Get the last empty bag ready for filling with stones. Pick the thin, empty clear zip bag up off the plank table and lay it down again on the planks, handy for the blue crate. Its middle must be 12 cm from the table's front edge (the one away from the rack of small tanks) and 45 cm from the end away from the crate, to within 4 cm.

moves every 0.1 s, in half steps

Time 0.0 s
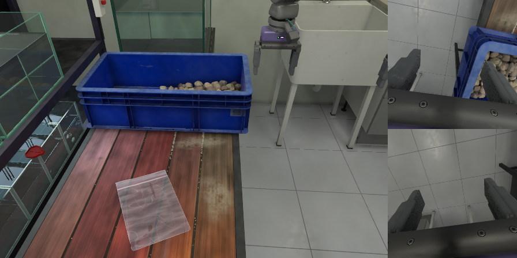C538 R649611440500600500400500508094e681510387 L557602447500600500400500508094e578510383

L500500500500500500495
L491500490500498500500
L474500477500496500487
L455502464502494499500
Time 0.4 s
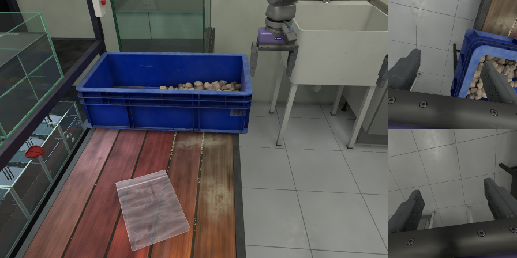C538 R649611440500600500400500508094e681510387 L553602444500600500400500506094e578510382

L443502453502492499476
L431504442503490501500
L424506434503488501466
L419508432503488501500
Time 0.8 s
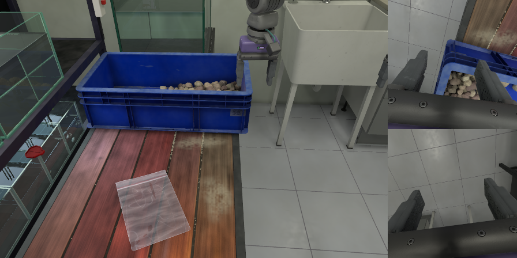C538 R649611440500600500400500508094e681510387 L538603432500600502400500499067e574508376

L416510430502488499476
L416512430503488501500
L417514432503488501500
L419518432503488501500
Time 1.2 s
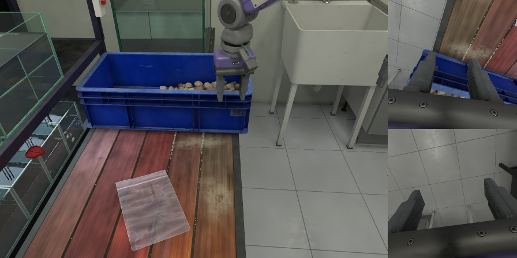C538 R649611440500600500400500508094e681510387 L520605417499600504401499490050e570509371

L419520432503488501500
L419522432503488501500
L420526434503488501500
L420530434504488501500
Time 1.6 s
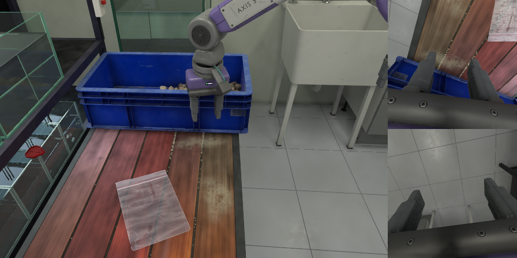C538 R649611440500600500400500508094e681510387 L503611402498600506402499481050e563514369

L420532434504488501500
L420536435503488501500
L423540437502488499500
L427546437502488499500
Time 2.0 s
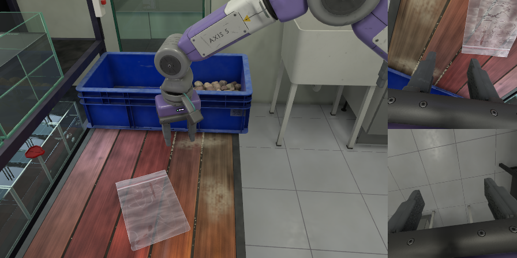C538 R649611440500600500400500508094e681510387 L486619388498600508404500472050e553524366

L428552439503488501500
L432560444503488503500
L437568447503488501500
L445574455503492501500
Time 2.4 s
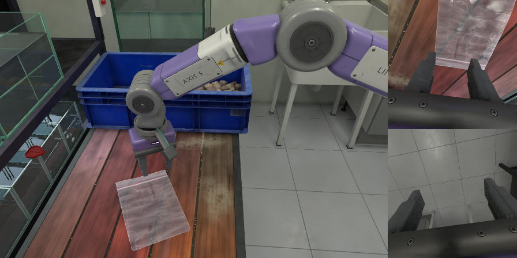C538 R649611440500600500400500508094e681510387 L472632376497600509407501464050e542540362

L454578462501496502500
L468576473
L480570483
L489556493
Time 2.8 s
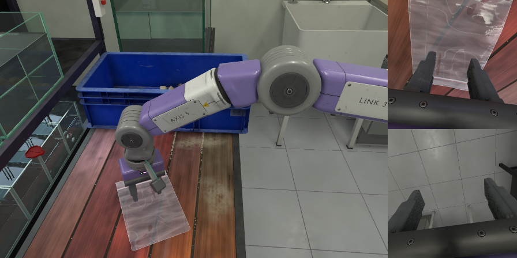C538 R649611440500600500400500508094e681510387 L466648371496599510407500463050e537558358

L495544497
L498528501
L498512501
hold
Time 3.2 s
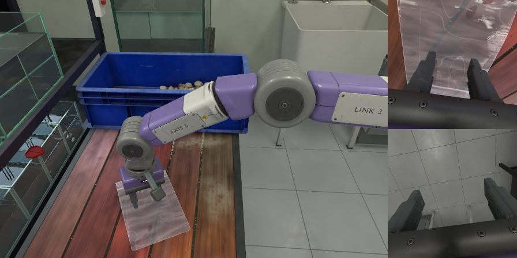C538 R649611440500600500400500508094e681510387 L465653371496599510407500463050e536564358

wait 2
L500502500
L500508500
L500512500
L500512500
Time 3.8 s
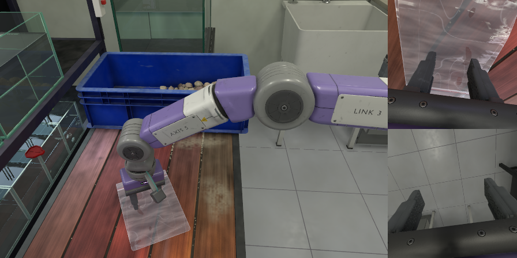C538 R649611440500600500400500508094e681510387 L465654371496599510407500463050e536565358

L500512500
L500512500
L500512500
L500512500
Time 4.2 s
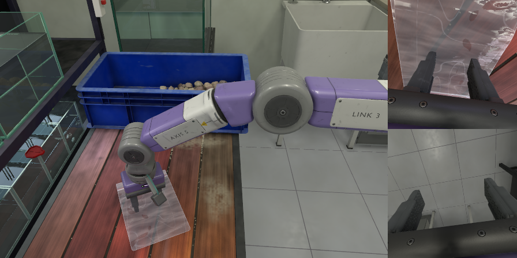C538 R649611440500600500400500508094e681510387 L465657371496599510407500463050e536567358

L500510500
L500512500
L500516500
L500502500
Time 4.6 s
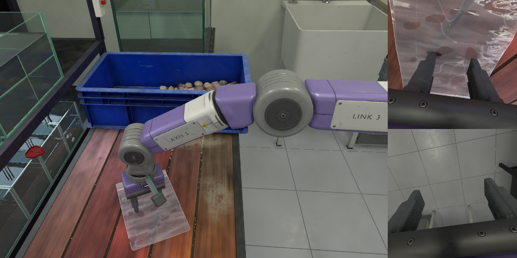C538 R650611440500600500400500508094e681510387 L465657371496599510407500463050e536569358

hold
hold
hold
hold
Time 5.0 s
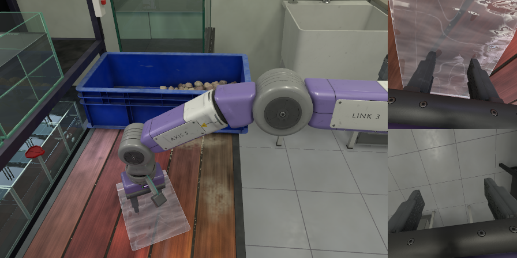C538 R649611440500600500400500508094e681510387 L465657371496599510407500463050e536568358

hold
hold
L500504500500500500490
L500506500500500500490
L500506500500500500490
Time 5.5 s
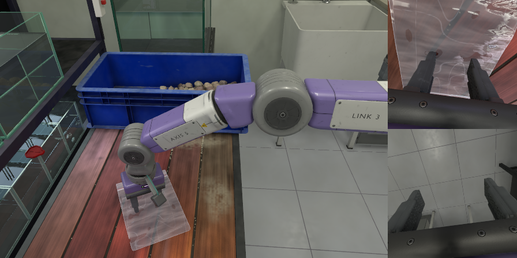C538 R649611440500600500400500508094e681510387 L465657371496599510407500463050e536569358

hold
hold
L500508500500500500490
L500508500500500500490
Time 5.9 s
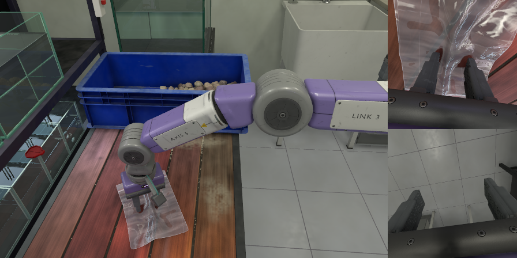C538 R649611440500600500400500508094e681510387 L465657371496599510407500463040e536569358

L502506499500500500490
hold
hold
L499508498500500500490
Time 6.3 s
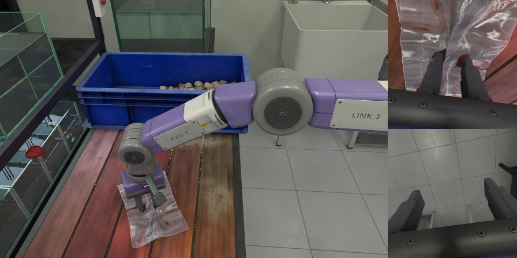C538 R649611440500600500400500508094e681510387 L465657371496599510407500463030e536568358

L499508498500500500490
L500508500500500500490
hold
hold
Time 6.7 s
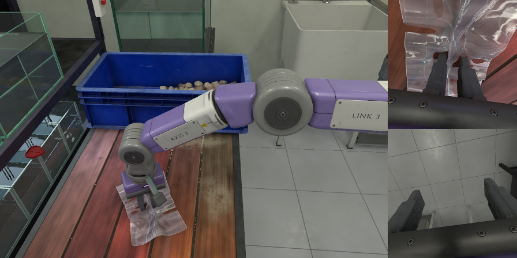C538 R649611440500600500400500508094e681510387 L465657371496599510407500463021e536568358

L499508498500500500490
L499508498500500500490
L500508500500500500490
hold
hold
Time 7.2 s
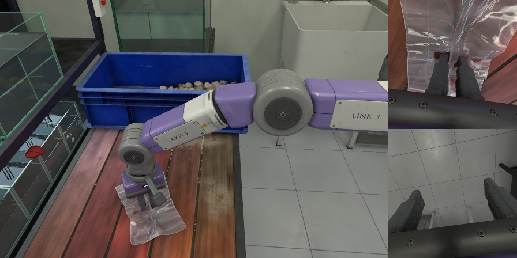C538 R649611440500600500400500508094e681510387 L465657371496599510407500463011e536569358

L499508498500500500494
L501508497500500500495
L501508497500500500495
hold
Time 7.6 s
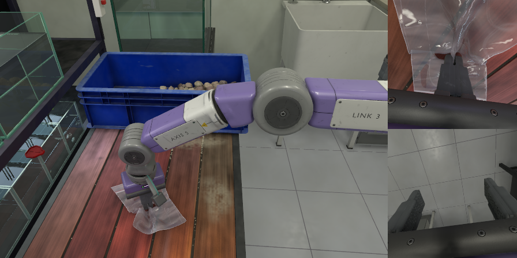C538 R649611440500600500400500508094e681510387 L465657371496599510407499463002e536568358

hold
hold
hold
hold
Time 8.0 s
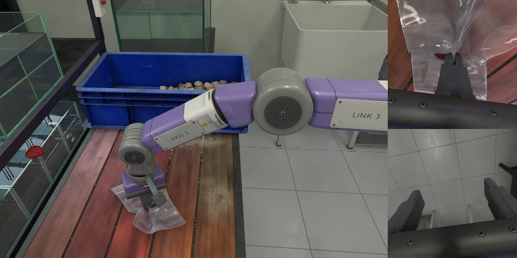C538 R649611440500600500400500508094e681510387 L465657371496599510407499463002e536568358

L500490500
L500470500
L500446500
L503434501
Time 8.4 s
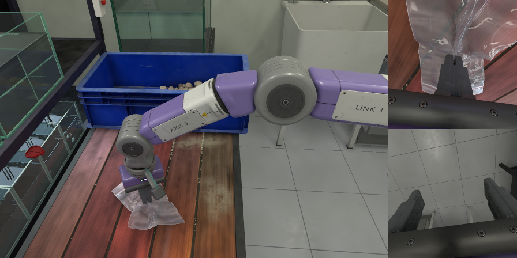C538 R649611440500600500400500508094e681510387 L465649371496599510407499463002e536562358

L504422505499502498500
L507418510499504498500
L516422518499506498500
L524434524500508500500
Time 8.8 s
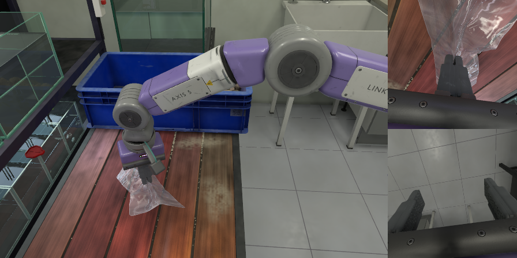C538 R649611440500600500400500508094e681510387 L468633374497599510406500466002e539549359

L527454531502508499500
L526474529
L517490520499502498500
hold
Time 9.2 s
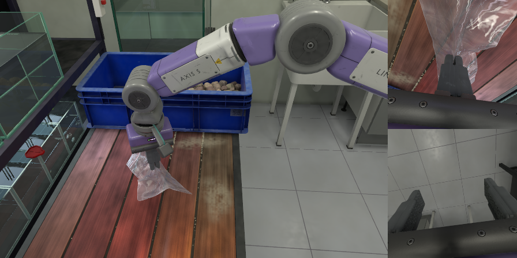C538 R649611440500600500400500508094e681510387 L472628379497599510405501469002e542541361

L500500500
hold
hold
hold
L514498517500506500500
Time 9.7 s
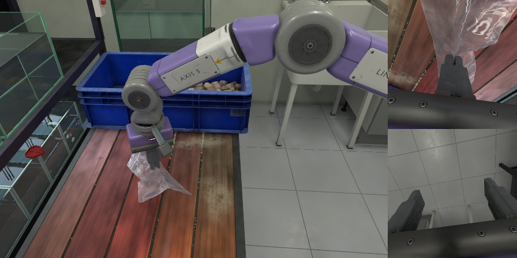C538 R649611440500600500400500508094e681510387 L472628379498599510405501469002e542541361

L530496534500510500500
L544496551500512500500
L552498557500514500500
L559502565500516500500
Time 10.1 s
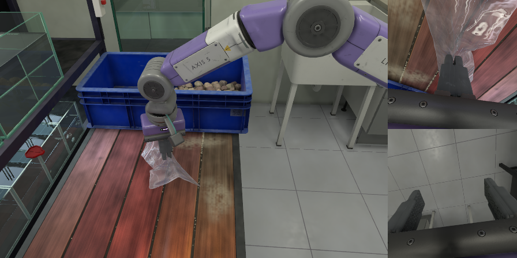C538 R649611440500600500400500508094e681510387 L481627388498599510402500478002e546534365

L565508571500518500500
L565520571500520500500
L559536567500520500500
L549556554500516500500
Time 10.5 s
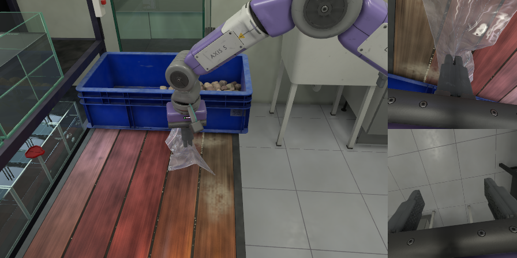C538 R649611440500600500400500508094e681510387 L494631403499599510400500492002e550530371

L536568541500512500500
L523572526
L514568517
L506560506503502501500
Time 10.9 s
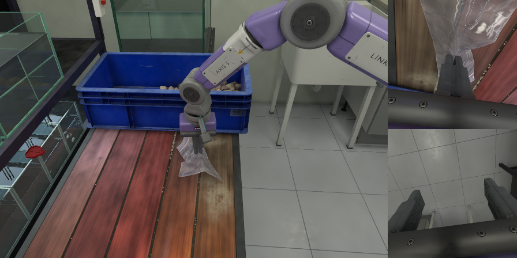C538 R649611440500600500400500508094e681510387 L500646409500599510400500497002e549538377

L503550503
L500540500500500500500
L501530502
L500518500
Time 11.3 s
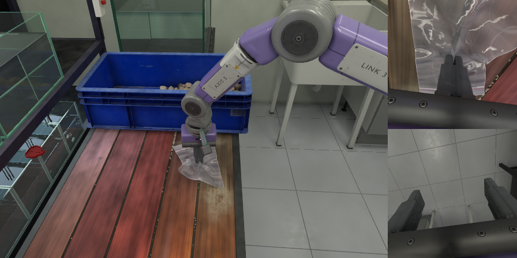C538 R649611440500600500400500508094e681510387 L500655410500599511400500498002e547544378

hold
hold
hold
hold
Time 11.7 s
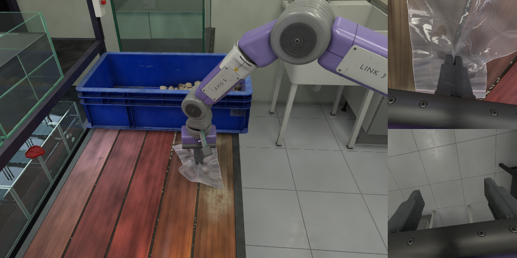C538 R649611440500600500400500508094e681510387 L500656410500599511400500498002e546544378

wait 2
L500500500500500500540
L500500500500500500540
L500500500500500500540
L500500500500500500540
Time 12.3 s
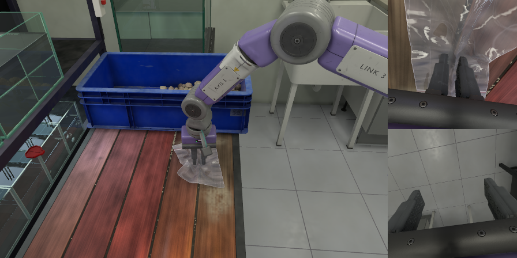C538 R649611440500600500400500508094e681510387 L500656410500599511400500497023e546544378

L500500500500500500529
hold
hold
hold
L500490500
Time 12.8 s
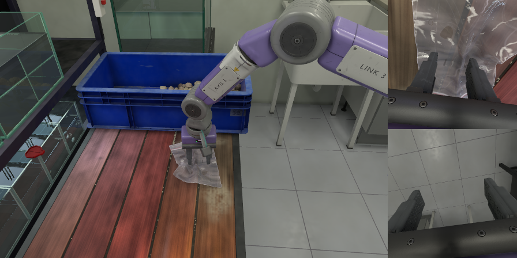C538 R649611440500600500400500508094e681510387 L500656410500599511400500497045e546544378

L500470500
L501448496500500500523
L501430489498500501500
L500418481496500499540
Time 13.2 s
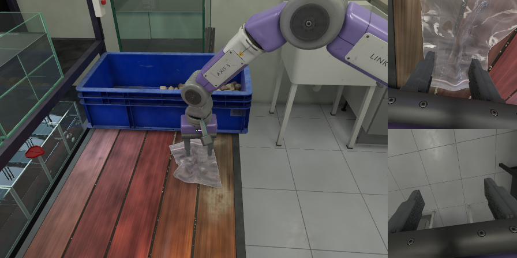C538 R649611440500600500400500508094e681510387 L500644408499599510400499498061e549537376

L501410470493500498540
L502408460491500499500
L503410451491500499500
L502420447492500501500
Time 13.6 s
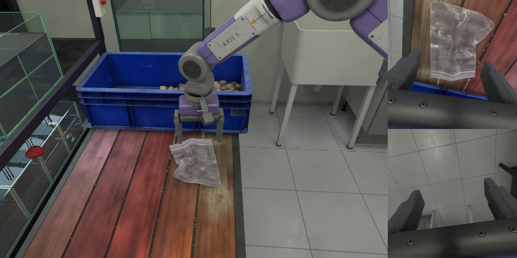C538 R649611440500600500400500508094e681510387 L500624400500600504400500497094e555524371

L501434445494500500500
L501450451493500498500
L500462460
L500476475
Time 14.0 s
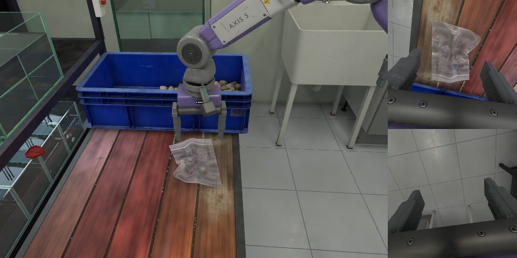C538 R649611440500600500400500508094e681510387 L501614390500600501400500497094e559516366

L500490487498500501500
hold
hold
hold
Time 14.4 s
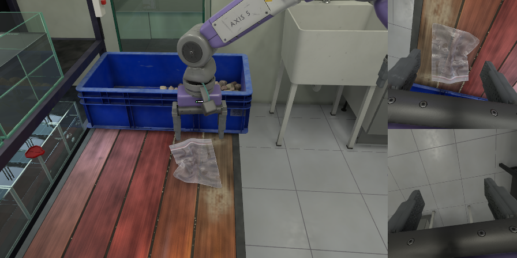C538 R649611440500600500400500508094e681510387 L501614389500600500400500497094e560515365

hold
hold
hold
hold
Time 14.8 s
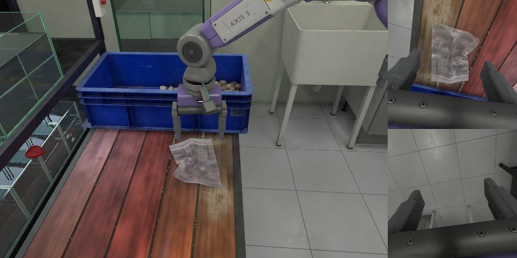C538 R649611440500600500400500508094e681510387 L501614389500600500400500497094e560515365

hold
hold
hold
hold
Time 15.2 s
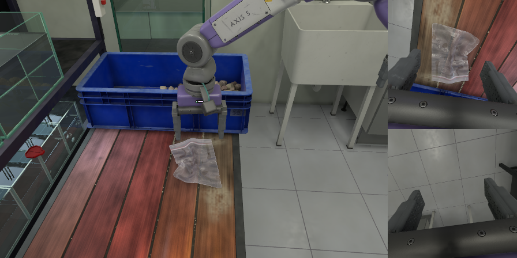C538 R649611440500600500400500508094e681510387 L501614389500600500400500497094e560515365

done
